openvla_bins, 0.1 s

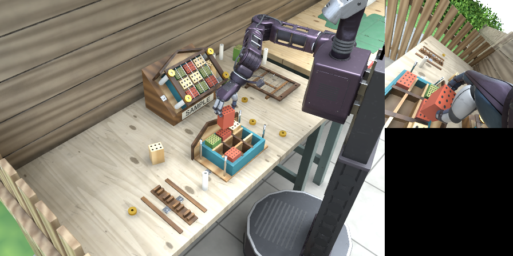R 123 -62 1376, 0 74 67, -86 34 -38, 44, tips 12 10 105, 19 66 106, 5 66 105, -8 35 48, -18 34 44. Base. Camera 1076, 0 -74 -67

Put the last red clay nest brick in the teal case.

145 130 125 128 121 122 92 128 128 128 128 128 128 128 128 128 128 128 128 128 128 128 128 128 128
